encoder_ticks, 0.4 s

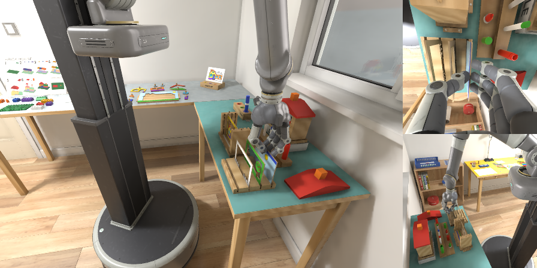R joints 2 58 0 108 13 11 -47, 571 -1 121, 9 5 -99, 89 44 10, 0, tips 0 -11 176, 30 10 178, 0 10 178, -30 11 178. Torso joints 947. Base. Camera 515 -580 500, -26 82 -52, 95 30 0
2071,2704,2052,3273,2197,2178,1518,0,0,-11,176,30,10,178,0,10,178,-30,11,178,947,0,0,2048

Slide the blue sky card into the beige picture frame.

2069,2688,2050,3282,2195,2186,1517,0,0,11,164,30,-1,172,0,-1,172,-30,-1,172,947,0,0,2048
